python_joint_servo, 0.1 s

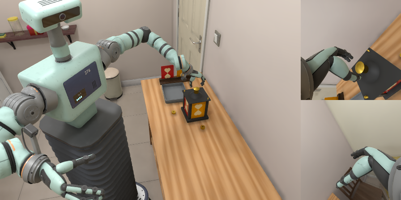R joints 3 77 25 127 -131 56 -86, 447 -340 582, 61 74 -27, 77 -63 1, 81, tips 13 -10 103, 18 89 104, 3 90 105. L joints 1 86 -20 109 57 -73 95, 385 538 239, -2 13 -99, -79 -61 -7, 52, tips 12 -7 105, 20 -72 105, 6 -72 105. Torso joints 426. Base. Camera 709 -502 1008, -41 65 -63, 87 49 -6
right.servo_j([0.050, 1.342, 0.433, 2.211, -2.294, 0.970, -1.501])
right.gripper.move(0.081)
right.move_thumb(0.013, -0.010, 0.103)
right.move_index(0.018, 0.089, 0.104)
right.move_middle(0.003, 0.090, 0.105)
left.servo_j([0.016, 1.504, -0.353, 1.906, 0.989, -1.281, 1.667])
left.gripper.move(0.052)
left.move_thumb(0.012, -0.007, 0.105)
left.move_index(0.020, -0.072, 0.105)
left.move_middle(0.006, -0.072, 0.105)
torso.move(0.426)
base.move(0.000, 0.000, 0.000)

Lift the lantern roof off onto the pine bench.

left.servo_j([0.017, 1.490, -0.360, 1.900, 0.974, -1.280, 1.667])
left.move_thumb(0.013, -0.007, 0.105)
